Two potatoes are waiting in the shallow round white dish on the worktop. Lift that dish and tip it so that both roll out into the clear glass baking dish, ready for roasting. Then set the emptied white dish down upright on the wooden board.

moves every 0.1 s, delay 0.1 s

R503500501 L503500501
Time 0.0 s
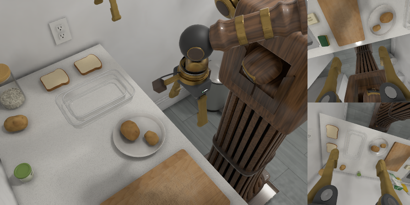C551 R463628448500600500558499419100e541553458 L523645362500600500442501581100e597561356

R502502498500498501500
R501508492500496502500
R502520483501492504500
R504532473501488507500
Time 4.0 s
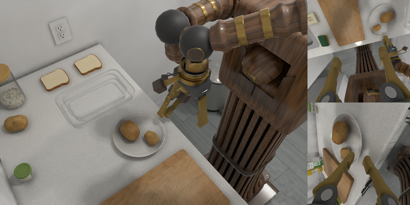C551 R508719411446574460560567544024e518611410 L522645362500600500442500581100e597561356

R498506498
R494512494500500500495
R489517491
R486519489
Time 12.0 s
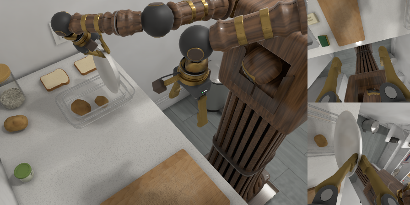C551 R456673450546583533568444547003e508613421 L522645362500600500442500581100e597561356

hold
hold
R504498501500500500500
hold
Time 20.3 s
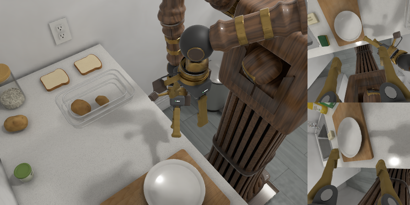C551 R518700379497573432504568573100e520584424 L522645362500600500442500581100e597561356

hold
hold
hold
hold
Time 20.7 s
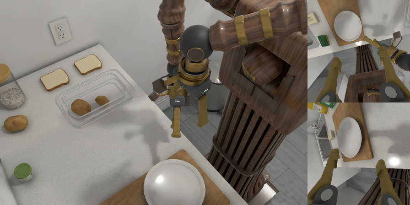C551 R518700379497573432504568573100e520584424 L522645362500600500442500581100e597561356

done
